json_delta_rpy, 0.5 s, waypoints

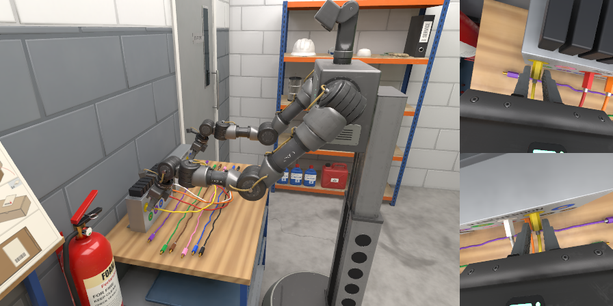R 725 -218 121, 46 -1 -89, -1 -100 0, 22. L 729 252 120, 48 0 -88, -1 -100 0, 22. Base. Camera 211 1126 771, 20 -90 -40, -98 -22 0

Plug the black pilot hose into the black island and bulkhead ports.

{"right": {"position": {"x": -88.3, "y": -21.9, "z": 27.5}, "rotation": {"roll": 0.9, "pitch": -1.3, "yaw": -23.6}, "grip": 0.24}, "left": {"position": {"x": -90.4, "y": 16.5, "z": 26.9}, "rotation": {"roll": -0.9, "pitch": -0.5, "yaw": 24.1}, "grip": 0.24}, "base": {"forward": 0.2, "left": 0.0, "turn_left": 0.0}}
